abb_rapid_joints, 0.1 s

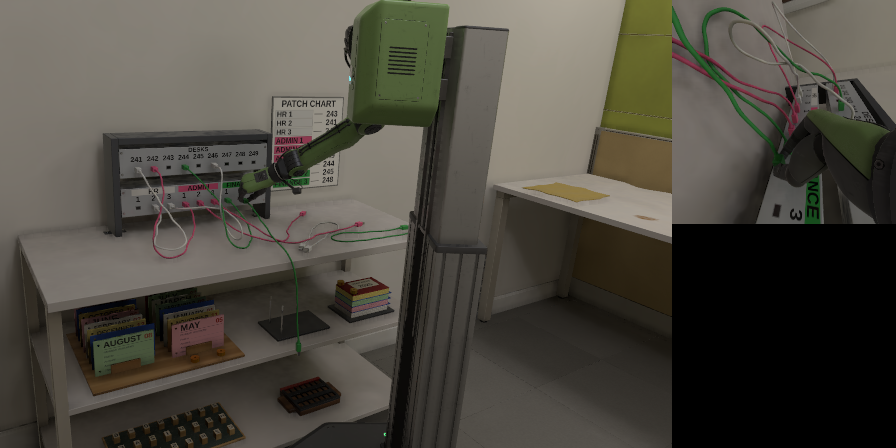R joints -22 52 67 5 3, 375 -613 844, 34 -63 -70, 90 44 5, 2, tips 16 35 124, 16 59 125, 7 45 63, -10 43 55. Torso joints 819. Base. Camera 287 1243 1352, -11 -95 -30, -99 10 7
MoveAbsJ [-22.2,52.3,67.3,5.2,2.7], vmax, fine, tool0;
g_MoveTo 2.0;
Set_thumb [15.5,34.8,123.9];
Set_index [16.2,58.8,125.4];
Set_middle [6.6,44.8,62.6];
Set_ring [-10.0,43.2,55.4];
Set_torso [819.2];
Set_base [0.0,0.0,0.0];

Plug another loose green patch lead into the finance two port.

g_MoveTo 0.0;
Set_thumb [20.3,68.7,107.0];
Set_index [22.7,25.3,106.7];
Set_middle [6.6,44.8,62.5];
Set_ring [-10.0,42.7,55.8];
